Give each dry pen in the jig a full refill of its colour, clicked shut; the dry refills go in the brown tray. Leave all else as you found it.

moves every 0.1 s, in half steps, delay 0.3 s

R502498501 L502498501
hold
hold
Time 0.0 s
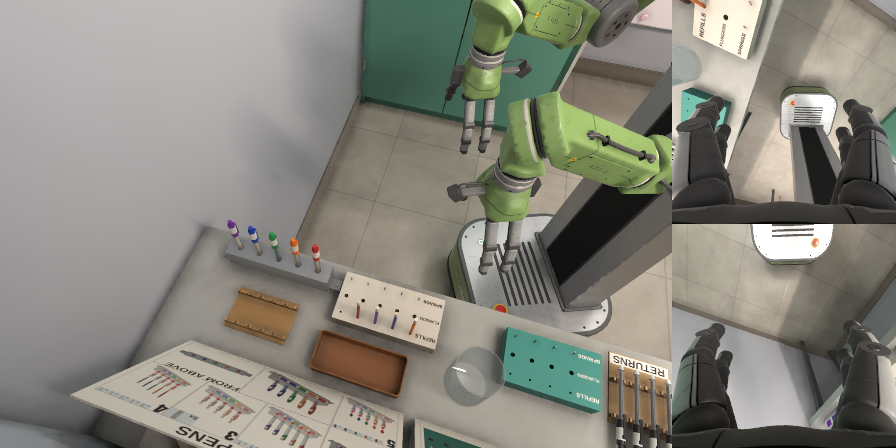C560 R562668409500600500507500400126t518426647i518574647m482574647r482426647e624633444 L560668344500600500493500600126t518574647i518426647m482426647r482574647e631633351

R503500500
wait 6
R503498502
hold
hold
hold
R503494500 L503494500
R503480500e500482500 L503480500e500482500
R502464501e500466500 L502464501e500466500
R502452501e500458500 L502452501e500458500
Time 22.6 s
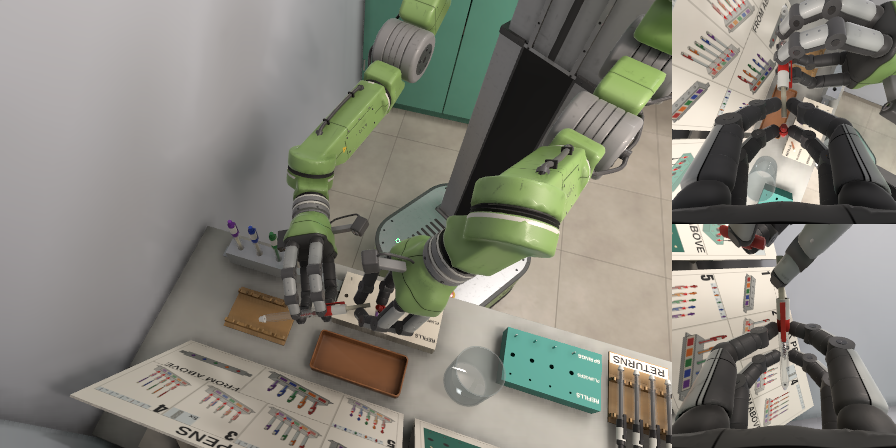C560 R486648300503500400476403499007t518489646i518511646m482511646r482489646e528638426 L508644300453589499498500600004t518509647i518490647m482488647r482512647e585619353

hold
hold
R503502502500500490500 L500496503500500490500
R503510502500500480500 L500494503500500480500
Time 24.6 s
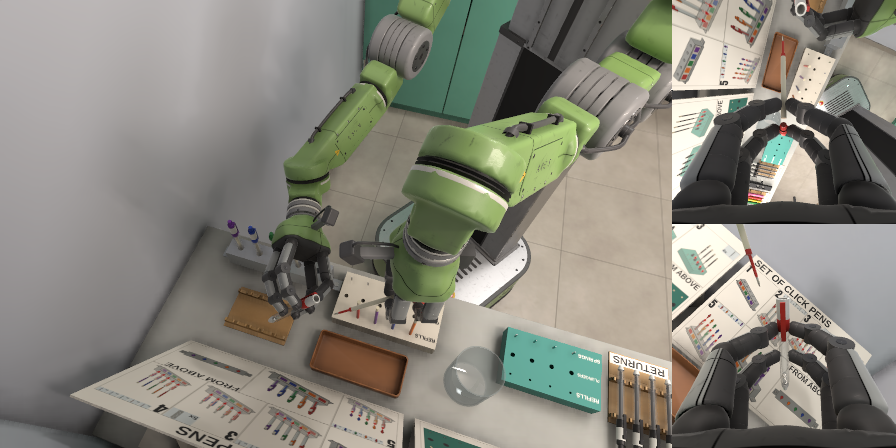C560 R480658307495498400420440506007t518488646i518511646m482511646r482489646e527637428 L518637299492600501504499600002t518508646i518490646m482488649r482511649e575601348

R514492581491524446500 L499618474500518527500
R515502584493518457500 L497618478500516523500
R517526578495510474500 L491618488500510517500
R513552565 L487616498
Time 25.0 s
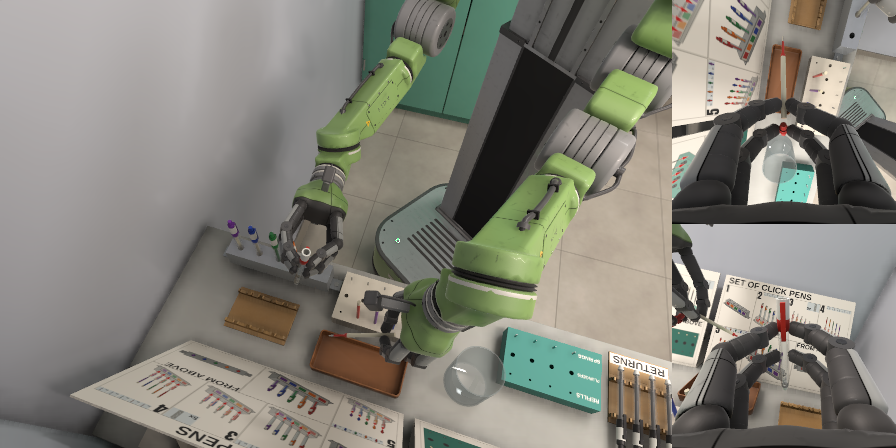C560 R482655324475500403405483525007t518488646i518511646m482511646r482489646e540638444 L517662293473596507518498598002t518508646i518490646m482488649r482511649e581620346

R508572539497502498500 L488606503
R504578515 L490590503
R500566503 L493564502
R502548501 L499536502e500516503
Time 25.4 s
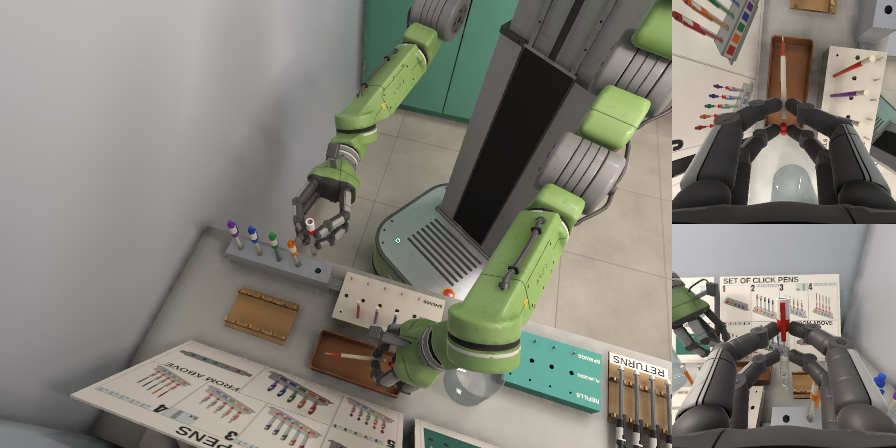C560 R485663339468502405405500532007t518488646i518511646m482511646r482489646e549639457 L515688291465593510525499597002t518508646i518490646m482488649r482511649e584631346

R503522502e495506494 L502512501e502514501
Re496496495 L503502502499500502500e502508501
hold
R500502503
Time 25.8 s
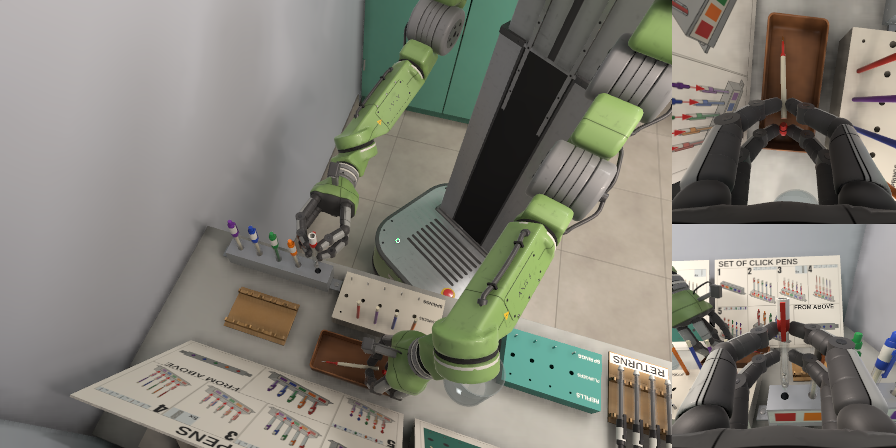C560 R485677339468501405405500532007t518488646i518511646m482511646r482489646e549646456 L514701291465593509524499597002t518508646i518490646m482488649r482511649e584635346

hold
Lt500510500i500491500m500505496r500496497
L500498503t500517499i500491498r500495496
Lt500515498r500494496
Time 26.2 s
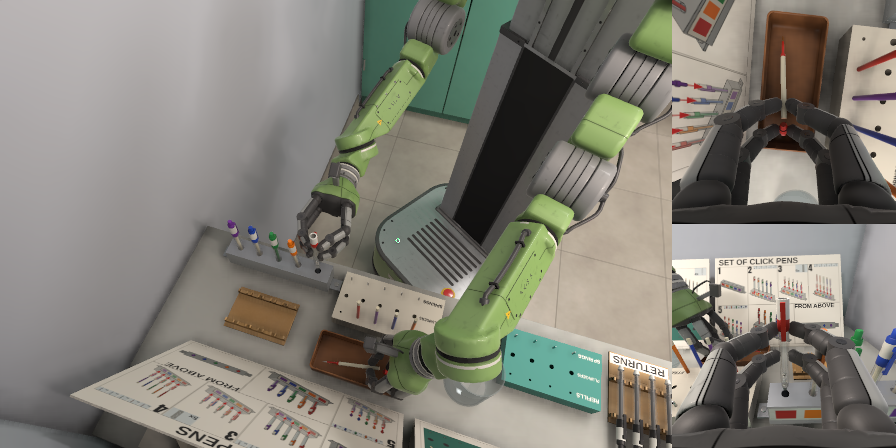C560 R485677340468501405405500532007t518488646i518511646m482511646r482489646e548646456 L514700291464593509524500597002t518508646i518490646m482488649r482511649e584636346

Lt500505500i500494500m500510495r500490495
Lt500496501i500498501m500515493r500487494
R502498501 Lt500494501m500518492r500484493
Lt500495501i500501501m500517493r500484494
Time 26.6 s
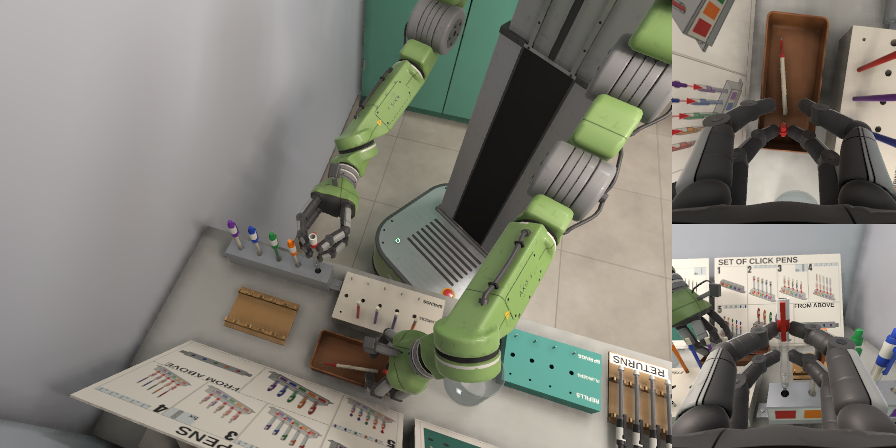C560 R485677340468501405405500532007t518488646i518511646m482511646r482489646e548646456 L514700291464593509524500597025t518523644i518483644m482487648r482512647e584636346

hold
hold
hold
hold
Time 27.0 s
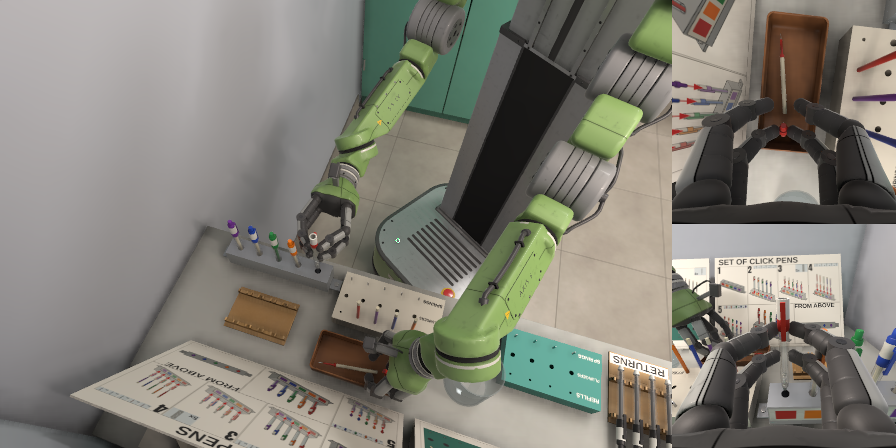C560 R485677339468501405405500532007t518488646i518511646m482511646r482489646e548646456 L514700291464593509524500597020t518517646i518481645m482488647r482511647e584636346

R502502501 L504488501
R502504501 L506474499
R500506503 L506446499
R500508503 L507420500
R502510501 L505400504
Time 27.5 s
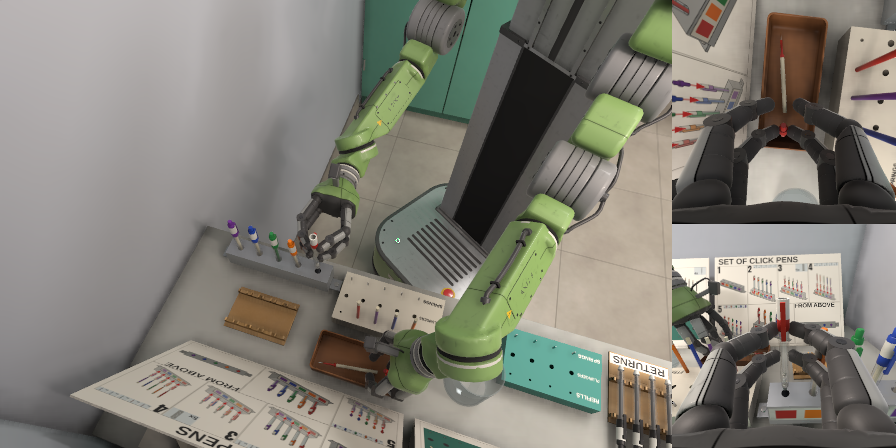C560 R485677339468501405405500532007t518488646i518511646m482511646r482489646e548646456 L515699291464593509524500597019t518517646i518482645m482488647r482511647e584636347

R502512501 L500394510501494498500
R500516503 L492418527502478494500
R500518503 L488452546503460490500
R499518502 L485480564505444486500
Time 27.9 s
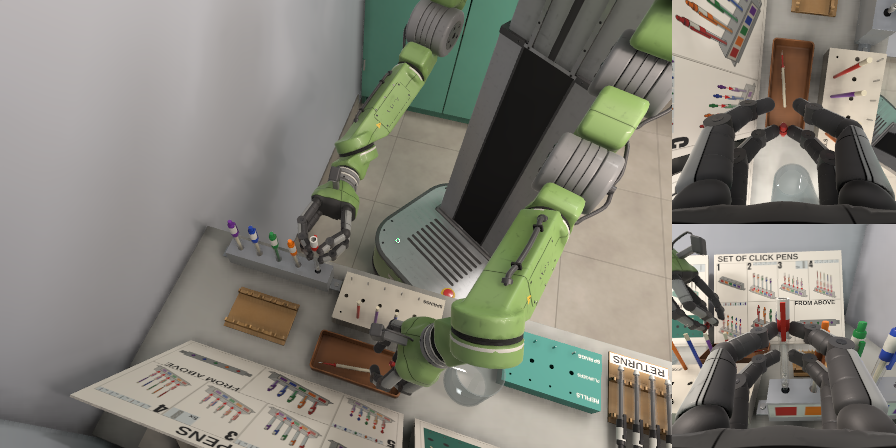C560 R485679339468501405405500532007t518488646i518511646m482511646r482489646e548647455 L516681291463593508523501597019t518517646i518482645m482488647r482511647e585632347

R500520503 L480494573505436484500
R500522503 L479500577505434484500
R502524501 L479502574504434485500
R502520501 L483510565502440487500
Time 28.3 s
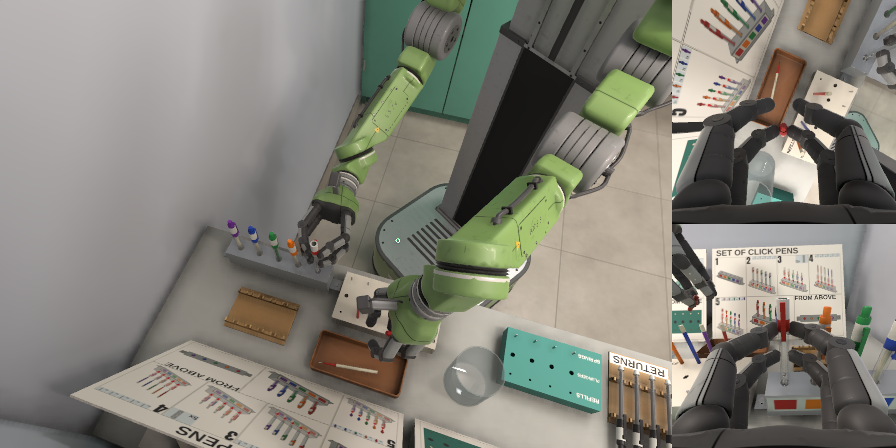C560 R485683339468501405405500532007t518489646i518511646m482511646r482489646e547648454 L513672301470595499490498599019t518517646i518482645m482488647r482511647e585629354

R502518501502500501500 L486518555504450488500
R502512501 L490522533503470492500
R502506501 L498522513
L502514504502498501500
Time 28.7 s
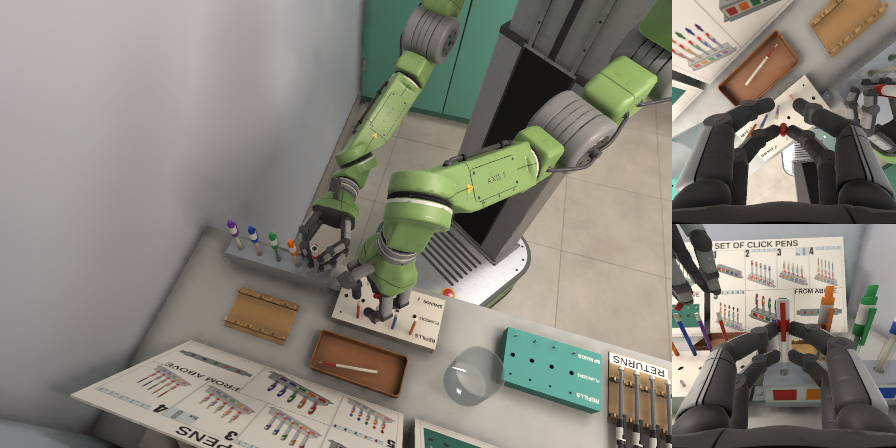C560 R485688340468501405405500532007t518489646i518511646m482511646r482489646e546649453 L510673314482598490450500586019t518517646i518482645m482488647r482511647e584627362

hold
hold
hold
L499502502
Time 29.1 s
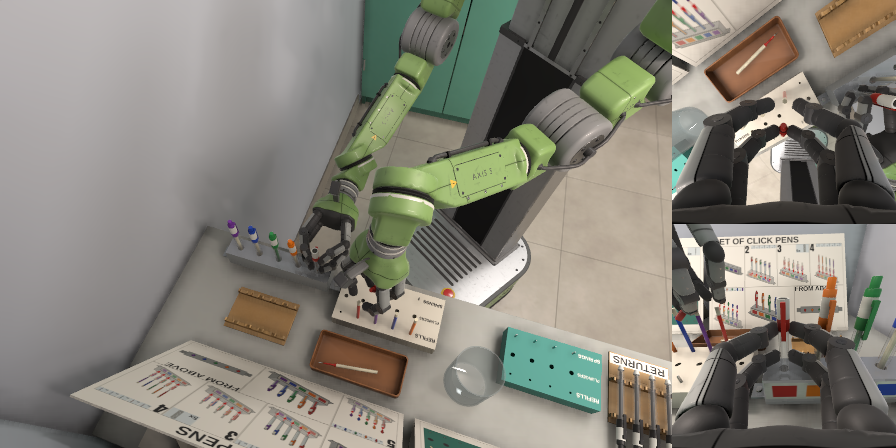C560 R485690339468501405405500532007t518489646i518511646m482511646r482489646e545650452 L508678319487599490438500579019t518517646i518482645m482488647r482511647e583627363

L499508502
L499516502
Rt500516492m500480490 L500522503
L502520501
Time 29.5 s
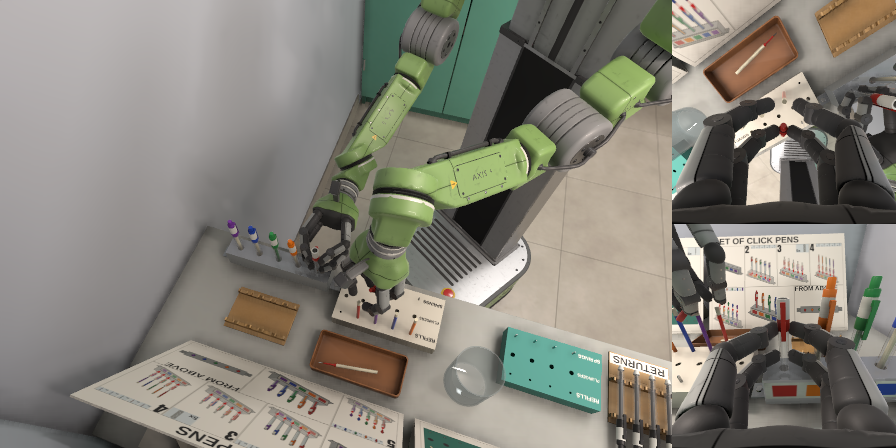C560 R485690340468501405405500532007t518489646i518511646m482511646r482489646e545650452 L508678319486599490438500579019t518517646i518482645m482488647r482511647e583628363

L502514501
hold
hold
hold
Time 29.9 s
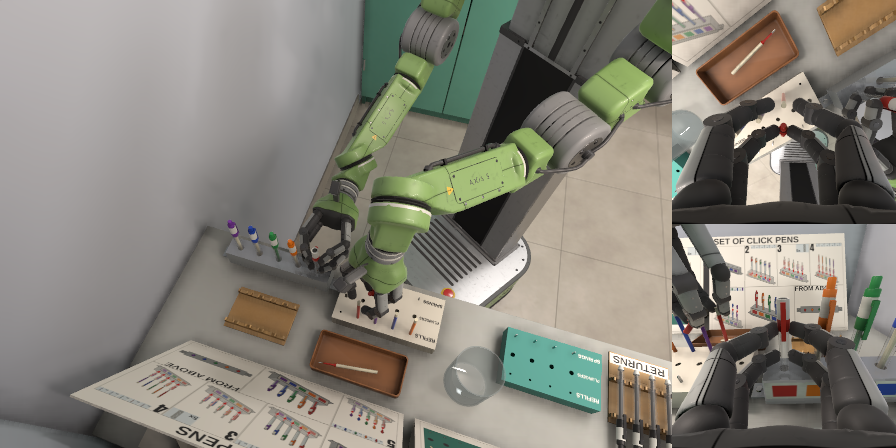C560 R485690340468501405405500532007t518489646i518512646m482511646r482489646e545650452 L508683319486599490438500579019t518517646i518482645m482488647r482511647e583629363

Lt500493500i500508501m500507499r500494499
Lm500511498r500492498
Lm500513497r500489497
Lm500516494r500485494
Li500502500m500518492r500482492
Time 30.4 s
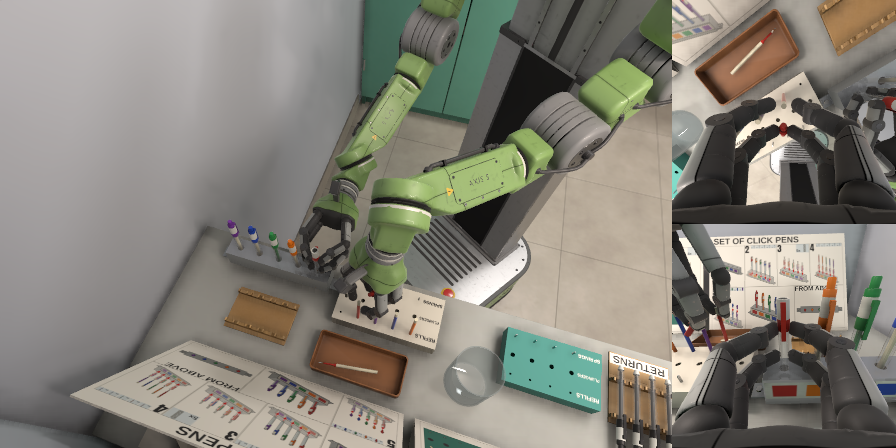C560 R485690340468501405405500532007t519489646i518512646m482511646r482489646e545650452 L508683319486599490438500579012t518513646i518485646m482488648r482512648e583629364

Lr500481492
hold
hold
hold
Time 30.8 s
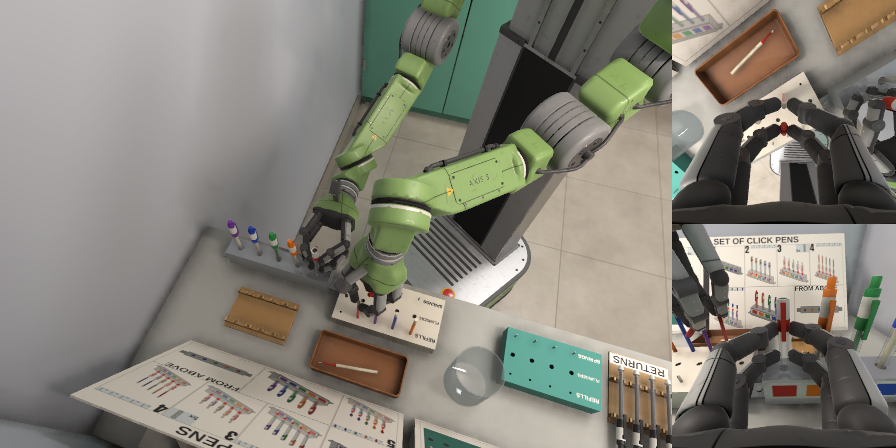C560 R485690340468501405405500532007t519489646i518512646m482511646r482489646e545650452 L508683319486599490438500579005t518510646i518489647m482489649r482512648e583629364

L502496501
L502490501
L502484501
L502480501e496498499
L502476501e494498498
L502472501e494494498
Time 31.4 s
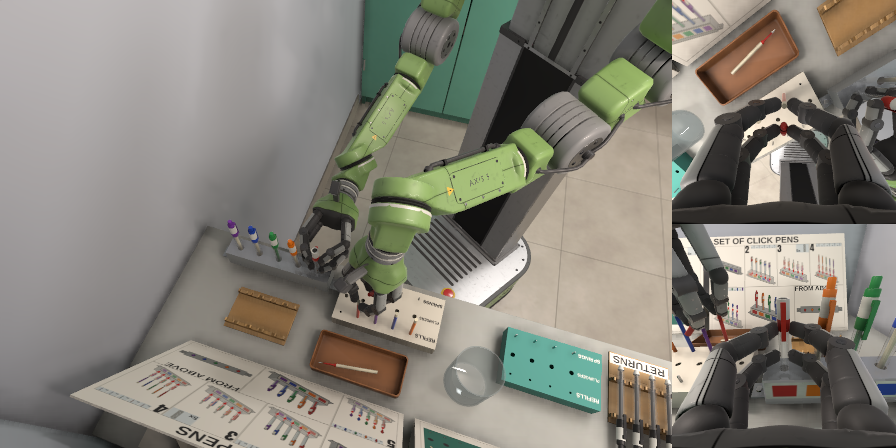C560 R485690340468501405405500532007t519489646i518512646m482511646r482489646e545650452 L508682319486599490438500579005t518510646i518490647m482489649r482511648e583629364

L500456503
L498436506498502499500
L494412518498512499500
L484396531501522498500
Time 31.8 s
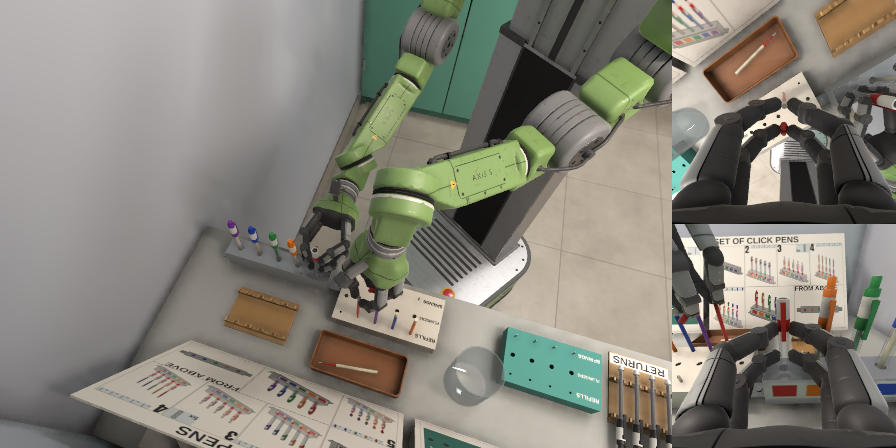C560 R485690340468501405405500532007t519489646i518512646m482511646r482489646e546650452 L508678319486599490438500579005t518510646i518490647m482489649r482511648e583628363

L460398543501536498500
L439410551500546500500
L434442558501544498500
L441472561501536498500e458482506
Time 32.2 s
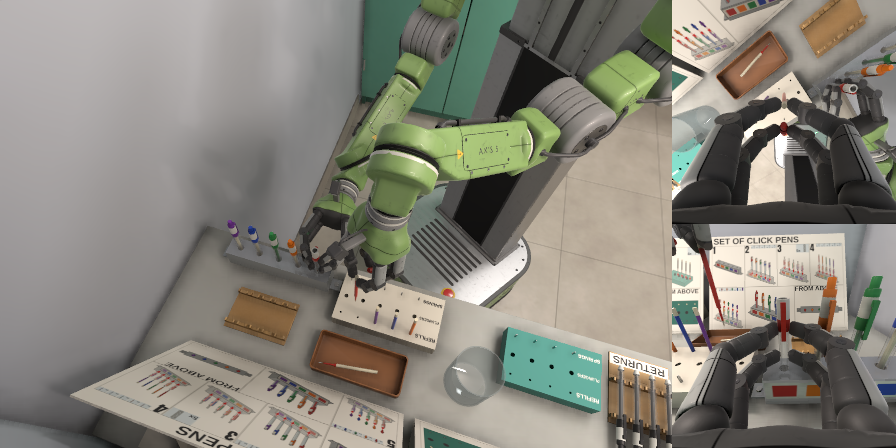C560 R485690340468501405405500532007t519489646i518512647m482511646r482489646e546650452 L506660322486598490445500584005t518510646i518490647m482489649r482511648e581621363

Re498496496 L460496553502524501500e471502508
L475506539502514501500
L492506521
L500504507
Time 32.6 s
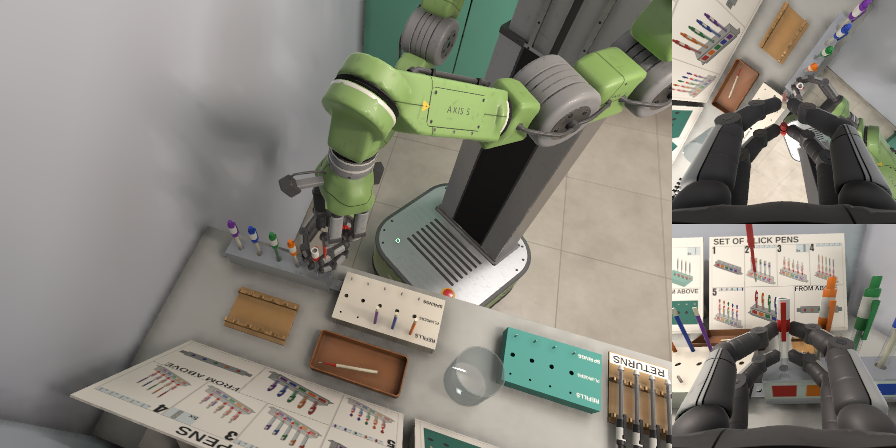C560 R485690339468501405405500532007t519489646i518512647m482511646r482489646e546650452 L493647335484599495474501597005t518510646i518490647m482489649r482511648e570612363

L502500501500500503500
hold
hold
hold
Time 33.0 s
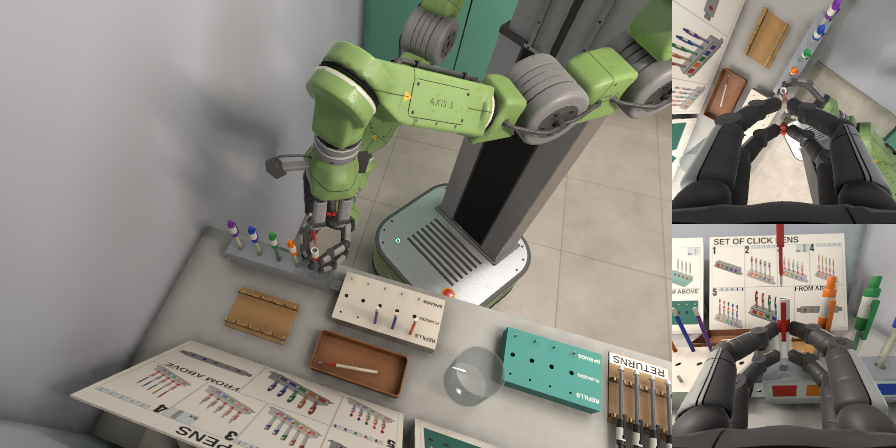C560 R485690340468501405405500532007t519489646i518512647m482511646r482489646e545649452 L490648340484599497480500598005t518510646i518490647m482489649r482511648e568613365

hold
hold
L503500500
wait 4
L502502501498500499500
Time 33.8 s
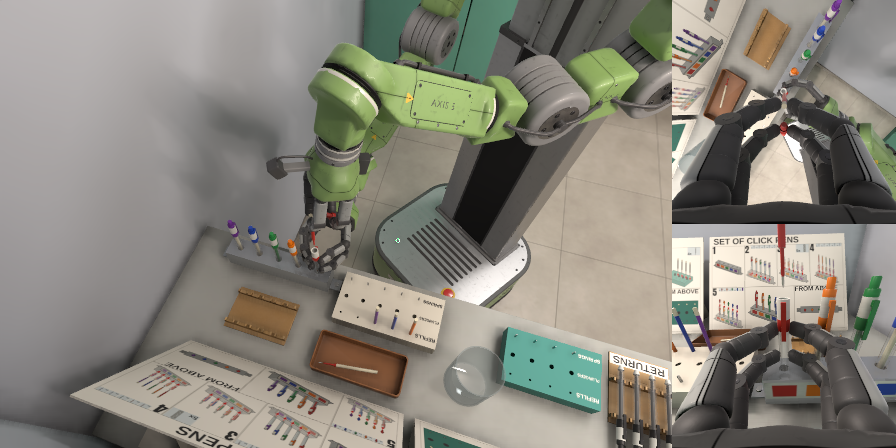C560 R485690340468501405405500532007t519489646i518512647m482511646r482489646e545649452 L490648340483598497480500598005t518510646i518490647m482489649r482511648e569614365

L503510500497500500500
L503516500
L502524501
L502528501
L502528501
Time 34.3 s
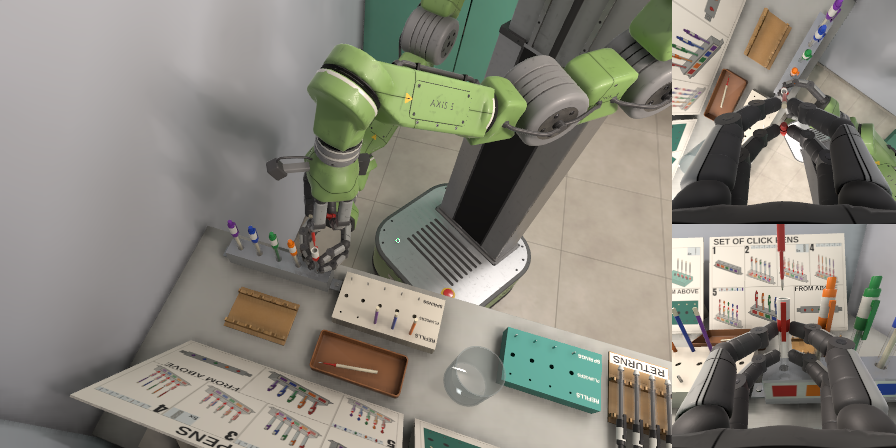C560 R485690340468501405405500532007t519489646i518512647m482511646r482489646e545649452 L490649340483598496480501598005t518510646i518490647m482489649r482511648e569614365

L502518501
L502508501
hold
hold
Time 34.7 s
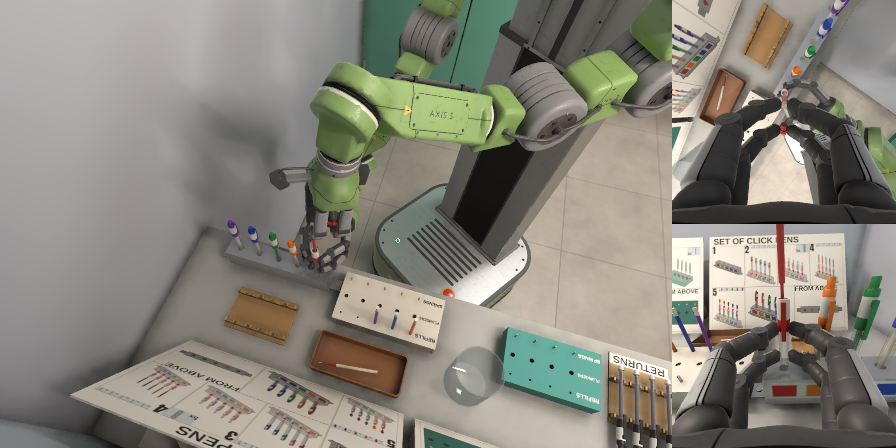C560 R485690340468501405405500532007t519489646i518512647m482511646r482489646e545649452 L490655340483598496480501598005t518510646i518490647m482489649r482511648e570617365

hold
hold
L502502501498500499500
L500506503
L500512503
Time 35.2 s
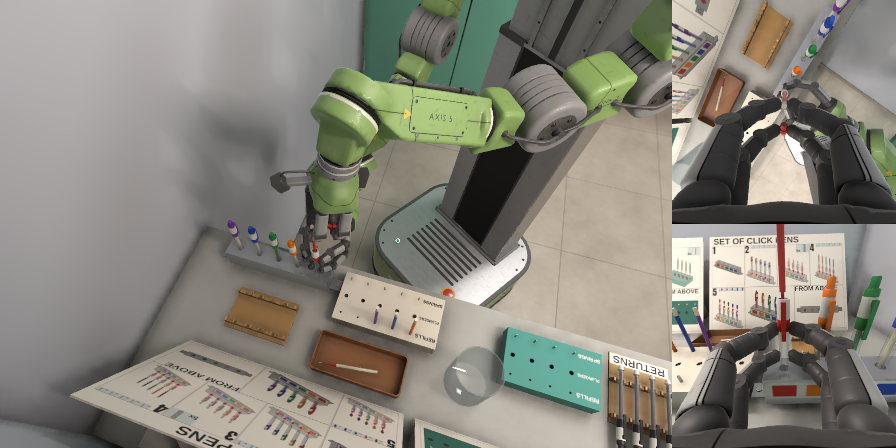C560 R485690340468501405405500532007t519489646i518512647m482511646r482489646e545649452 L490656340483598496480501598005t518510646i518490647m482489649r482511648e570618365

L502522501
L503536500
L503546500
L502540501
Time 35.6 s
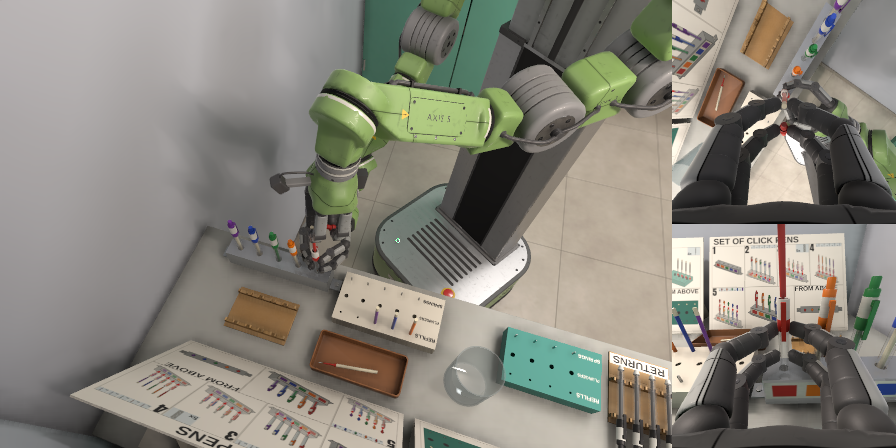C560 R485690340468501405405500532007t519489646i518512647m482511646r482489646e545649452 L490658340484599495480502598005t518510646i518490647m482489649r482511648e570619366

L502528501
L502512501
hold
L502500501
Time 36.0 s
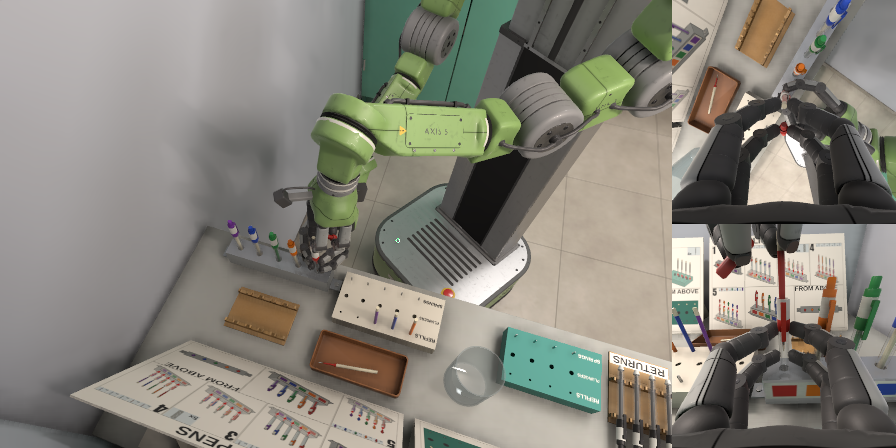C560 R485690340468501405405500532007t519489646i518512647m482511646r482489646e545649452 L490667340484599495480502598005t518510646i518490647m482489649r482511648e571622366

hold
hold
Lt500508500i500492500m500504497r500495498
Lt500514499i500490499m500505496r500493496
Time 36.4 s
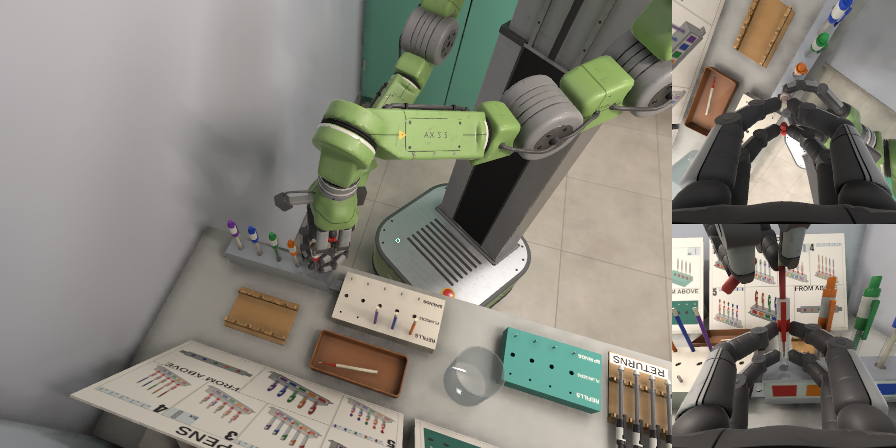C560 R485690340468501405405500532007t519489646i518512647m482511646r482489646e545649452 L490668340484599495480502598005t518510646i518490647m482489649r482511648e572623366

Lt500510500i500489500m500506496r500491495
Lt500501500i500497500m500511494r500489494
Lt500496501i500501501m500516493r500486494
Lt500496500m500518492r500485493
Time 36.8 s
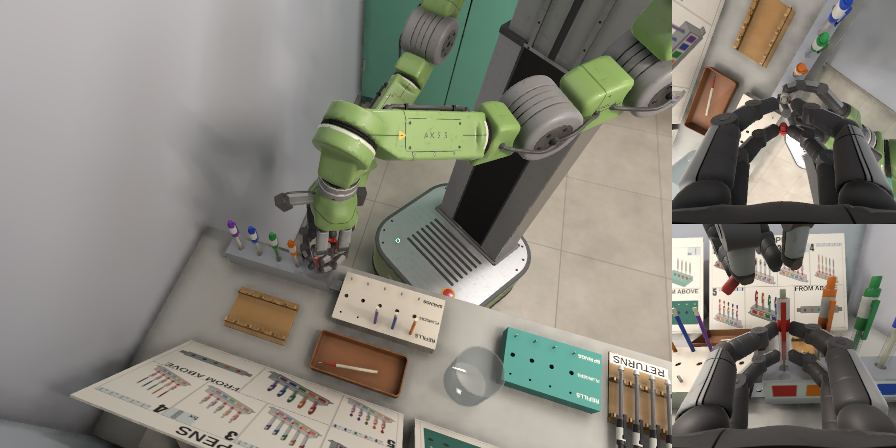C560 R485690340468501405405500532007t519489646i518512647m482511646r482489646e545649452 L490669340484599495480502598012t518514646i518487647m482488648r482512648e572623366

hold
hold
Rm501480491r501522489
hold
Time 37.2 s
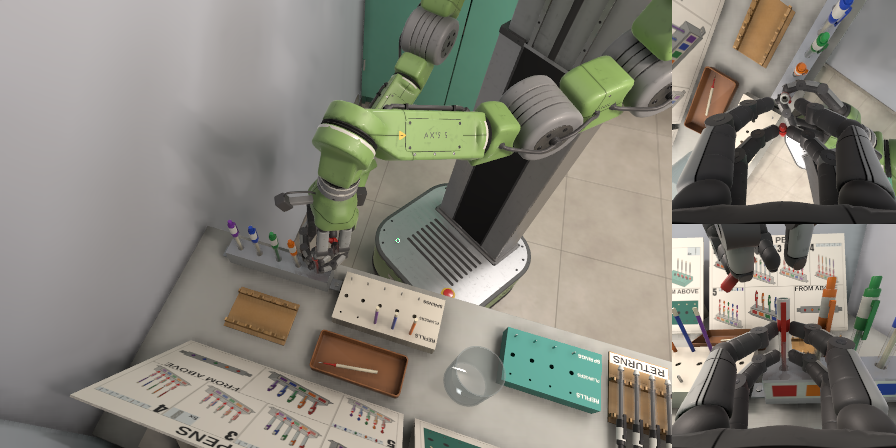C560 R485690340468501405405500532007t519489646i518512647m482511646r482489646e545649452 L490669340484599495480502598021t518518647i518481647m482488647r482510647e572623366

hold
L502492501500502507500
L500484500498504516500
L497484500495508536500
